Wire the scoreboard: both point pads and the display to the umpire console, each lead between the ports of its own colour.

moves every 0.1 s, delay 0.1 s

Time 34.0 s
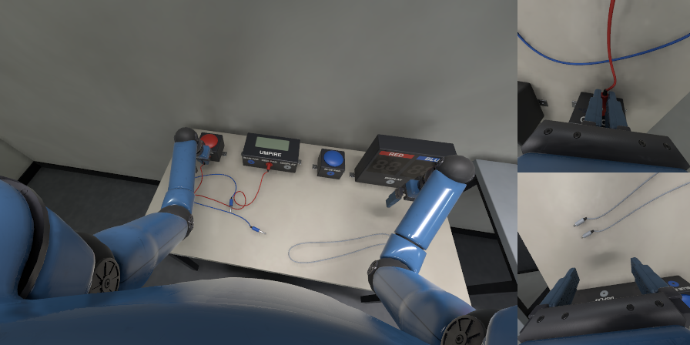C559 R627680325500600500401500516094e582646264 L444708389505597525401501516012e449641297

L502499520
L501499517
hold
hold
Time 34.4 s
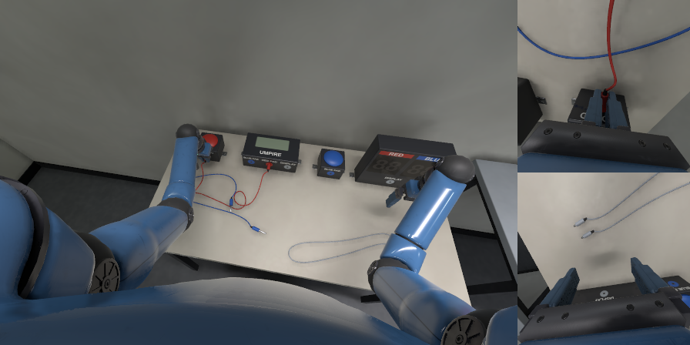C559 R627680325500600500401500516094e582646264 L445708391505597524401501516012e449640300

L500499511
L500499508
L499499505
L499499502
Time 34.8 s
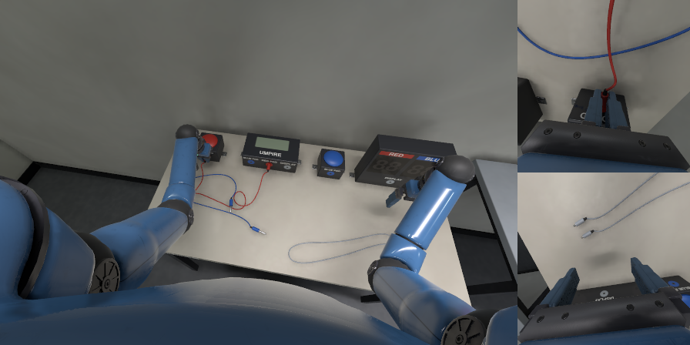C559 R627680324500600500401500516094e582646263 L444708390505597524401501516012e449641297

L499499500
L499499499
hold
hold
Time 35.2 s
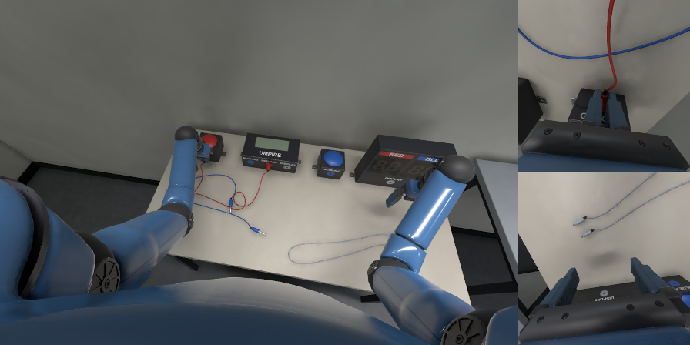C559 R627680324500600500401500516094e582646262 L444708389505597526401501516012e449641295

L500499499500500500500 B500500500
hold
hold
hold
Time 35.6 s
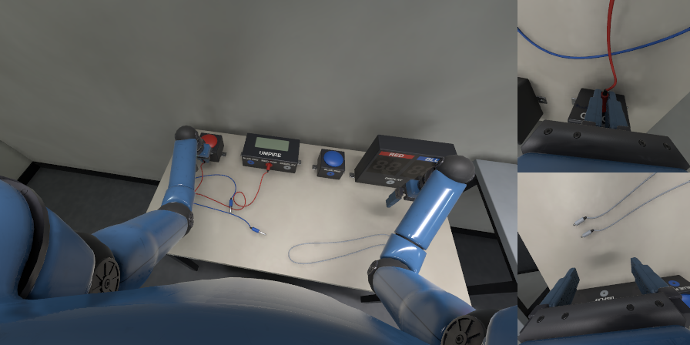C559 R627680324500600500401500516094e582646263 L444708389505597525401501516012e449641295

hold
hold
hold
hold
L500499499500500500516
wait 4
L500500500
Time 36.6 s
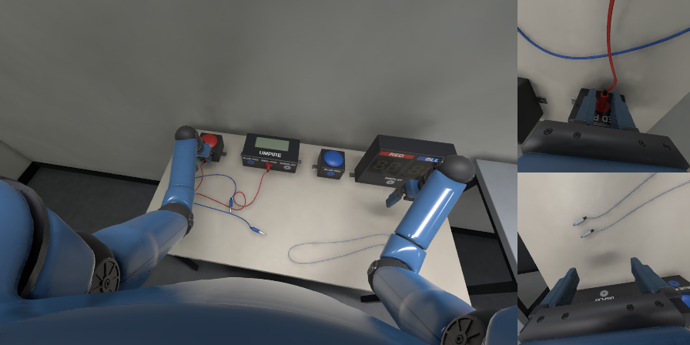C559 R627680324500600500401500516094e582646263 L444708389505597525401501516028e449641295

L500499500
L498496497501500500500
L497492492502500500500
L498486485501503501500
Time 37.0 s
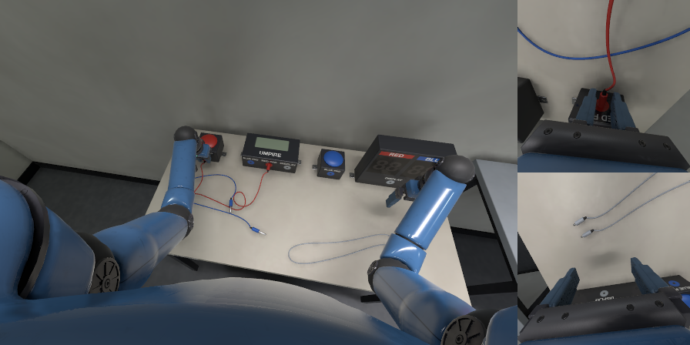C559 R627680324500600500401500516094e582646262 L444706387505596527401501516028e449643292

L500482480500508501500
L502483479500515500500
L504488479500521500500
L505492481499525501500
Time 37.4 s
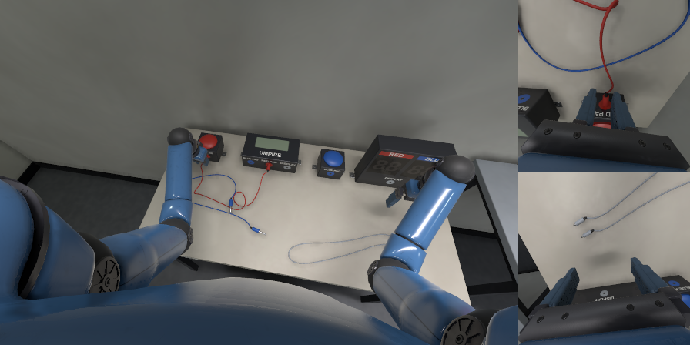C559 R627680324500600500401500516094e582646263 L445699379510596526407499537028e449647284

L507494483499527501500
L508495485499528500500
L509496484499528500500
L510497484499529500500
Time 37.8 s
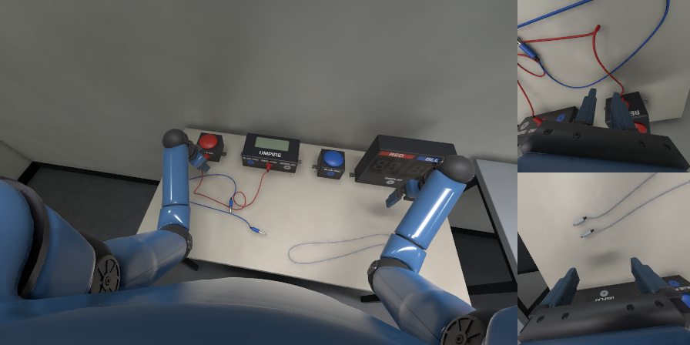C559 R627680324500600500401500516094e582646263 L448697371518597518431499572028e449648281

L510498484499529501500
L511498485499528501500
L511499485500528500500
L511499485500528500500
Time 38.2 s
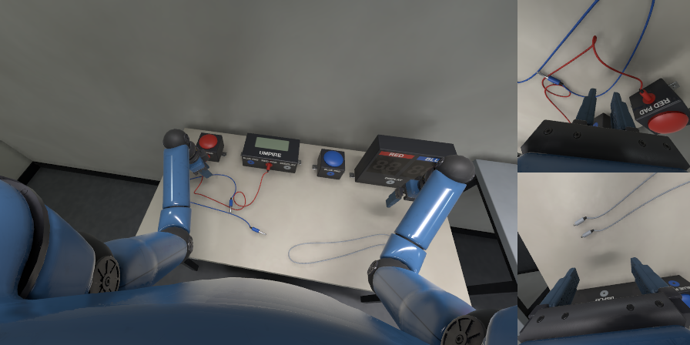C559 R627680324500600500401500516094e582646263 L453696364523597508468499595028e450648281

L512499485500528501500
L512500485500529501500
L511501486500529501500
L511501486500528501500
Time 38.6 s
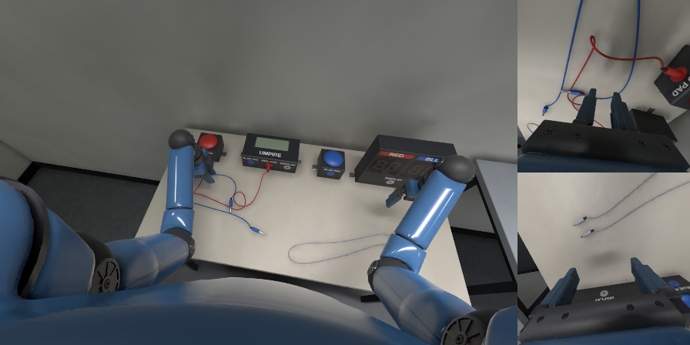C559 R627680324500600500401500516094e582646263 L458696358523597498512499599028e452648280

L511502486500528501500
L512502487500528501500
L512502487500528500500
L511503487500528500500
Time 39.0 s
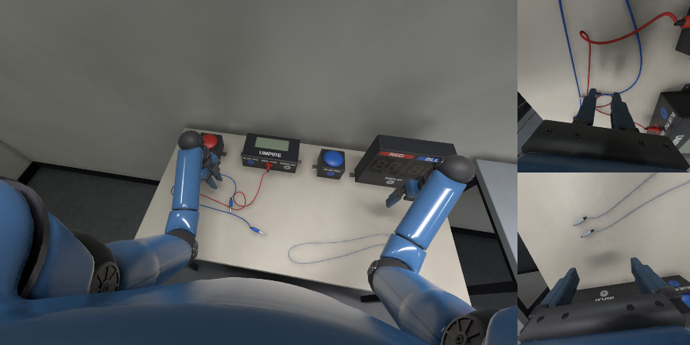C559 R627680324500600500401500516094e582646263 L464697352519598489553499585028e454649279

L511503488500528501500
L511503489501528501500
L511503488501528500500
L511504488500528500500
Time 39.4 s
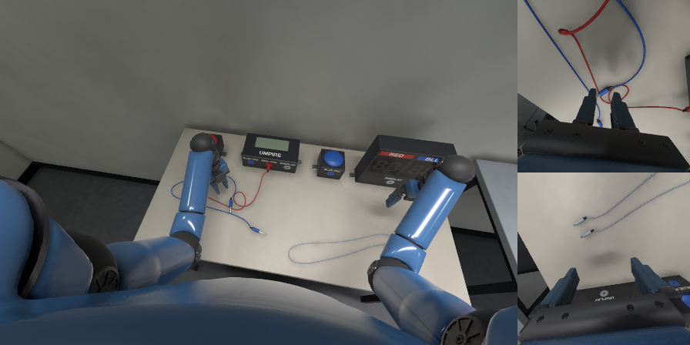C559 R627680324500600500401500516094e582646263 L469699347511598483584499554028e456649277

L511505489500528500500
L511505490501527500500
L509504491501523500500
L506502494501516500500
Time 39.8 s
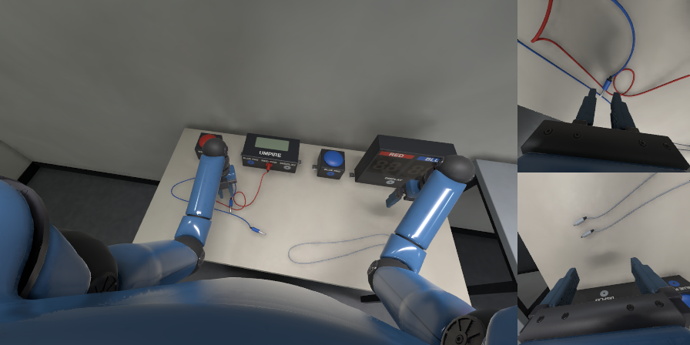C559 R627680324500600500401500516094e582646263 L473701342503598481599500516028e458650275

L504501497500510500500
L502501498500505500500
hold
hold
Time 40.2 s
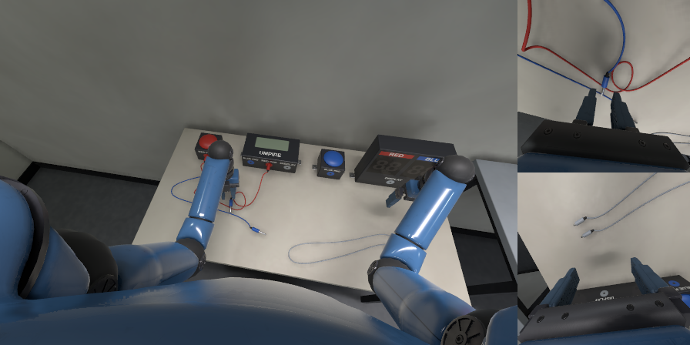C559 R627680324500600500401500516094e582646263 L475701341501598481600500507028e458650274

L500501500500500500491
L500506501503500500500
L501513502506500500500
L501520501508500500500
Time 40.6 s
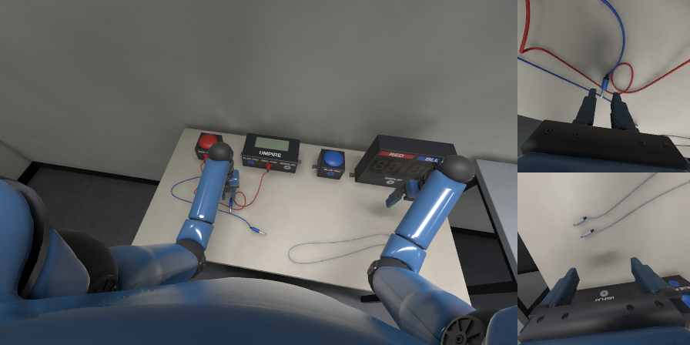C559 R627680324500600500401500516094e582646263 L475705342501599485600500507019e458650272

L501524502509500501500
L500524501506500501500
L500520500503500500500
L500513500
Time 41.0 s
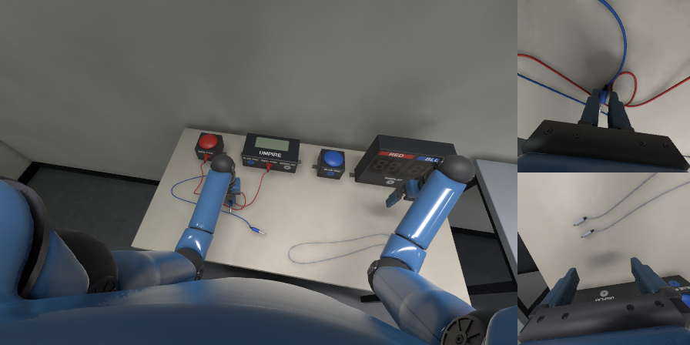C559 R627680324500600500401500516094e582646263 L475715342500600494600500507019e458651268

L500506500
L500502500
hold
L500500500500500500481
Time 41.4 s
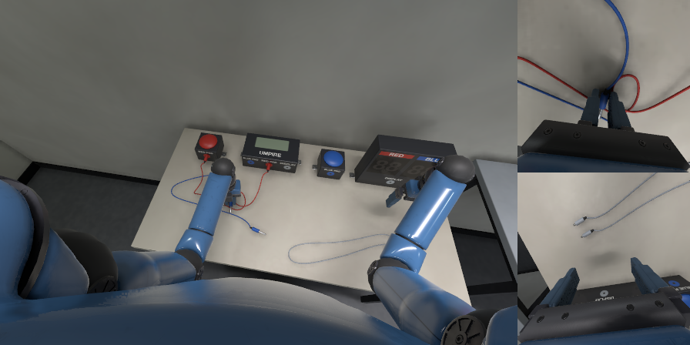C559 R627680324500600500401500516094e582646263 L475716342501600494600500507019e458651268

hold
hold
hold
hold
hold
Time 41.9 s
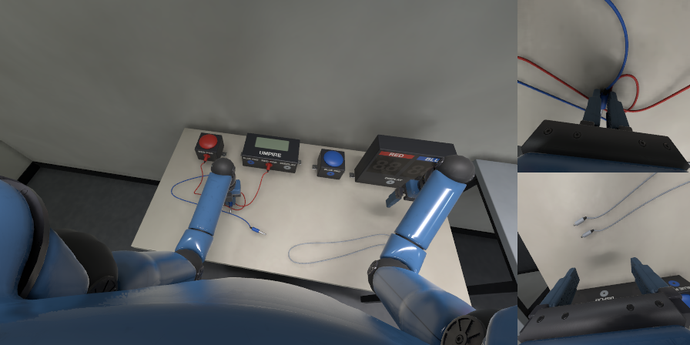C559 R627680324500600500401500516094e582646263 L475716342501600494600500506013e458651268

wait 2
L500497500500499500500
L500493500500497500500
L500489500500491500500
L501487500500484500500
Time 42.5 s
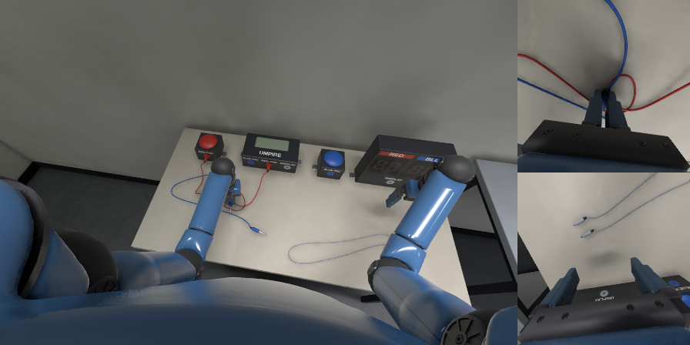C559 R627680324500600500401500516094e582646263 L475714342501600495599500513012e458651267

L502487501500477500500
L503488501500473500500
L503489502500472500500
L504489503499471500500
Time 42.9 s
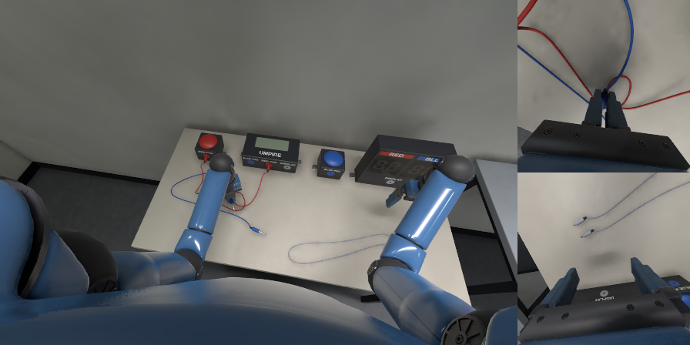C559 R627680324500600500401500516094e582646263 L476708343503600496587500550012e458651267

L505490504499471500500
L505491504500472500500
L506492505500472500500
L507493506500472500500
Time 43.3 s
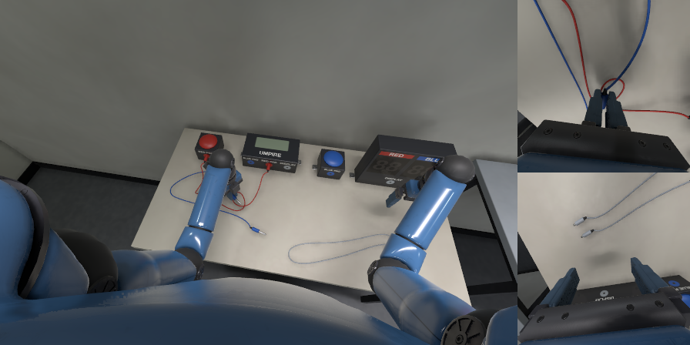C559 R627680324500600500401500516094e582646263 L478705345505600497561500579012e458651269

L507495506500472500500
L508496507500472500500
L508498508500472500500
L508499508500472500500
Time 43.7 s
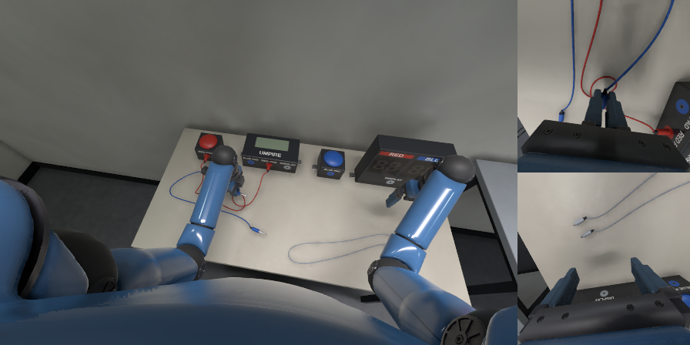C559 R627680324500600500401500516094e582646263 L482703348506600499517500599012e459650272

L508500509500471500500
L507501509500471500500
L506501509500471500500
L506502509500471500500
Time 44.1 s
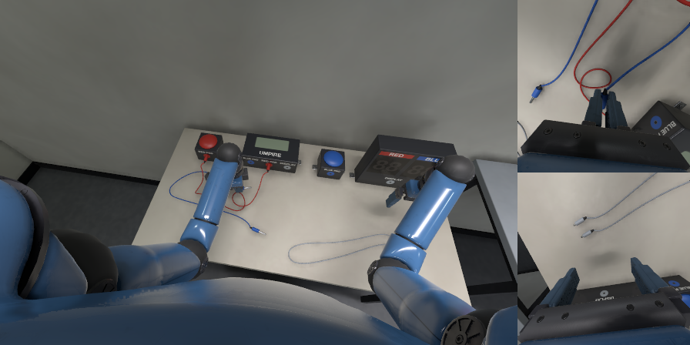C559 R627680324500600500401500516094e582646263 L485703352506600501478500597012e460650275

L507502510501471500500
L506503510500471500500
L506503510500471500500
L505503510500471500500
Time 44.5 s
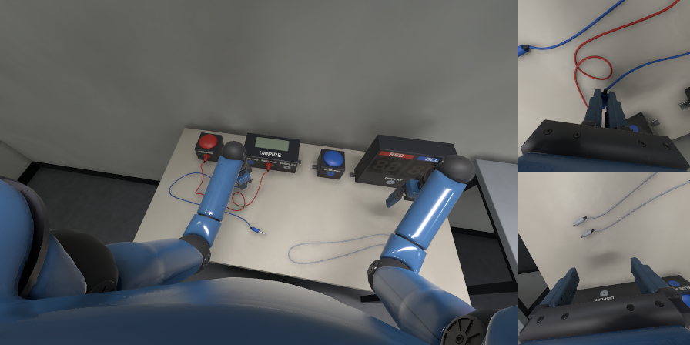C559 R627680324500600500401500516094e582646263 L487704356505600504437500578012e462648278

L505503510501471500500
L504503510501471500500
L504503511500472500500
L505504514500474499500
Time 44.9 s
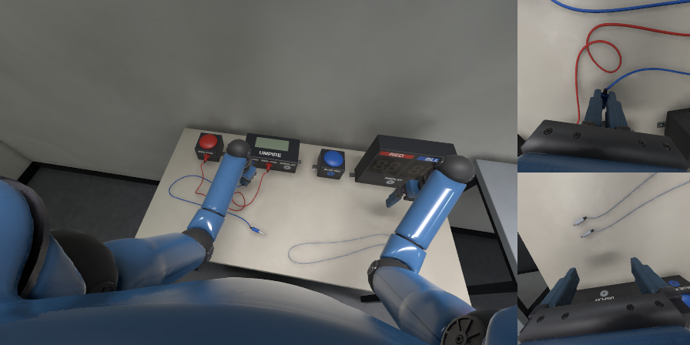C559 R627680324500600500401500516094e582646263 L490706362502600506408500538012e464647282

L506504519500480499500
L505503521500486500500
L504502517501493500500
L502501512501498500500
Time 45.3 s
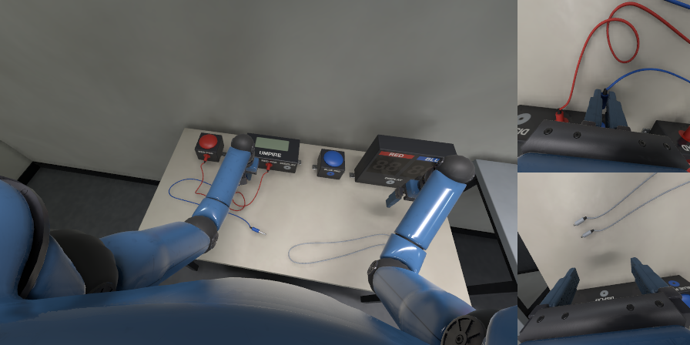C559 R627680324500600500401500516094e582646263 L492708369501600506401500517012e467643290

hold
L500499501
L500499499500500500500
hold
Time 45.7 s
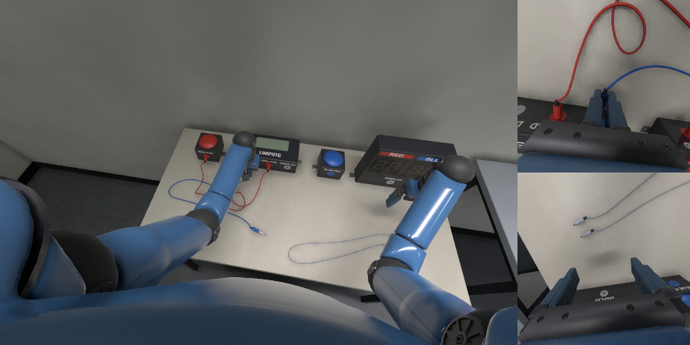C559 R627680324500600500401500516094e582646263 L492708372501600507401500516012e467642292

L500500501
L501500504
L501499506
L501499507
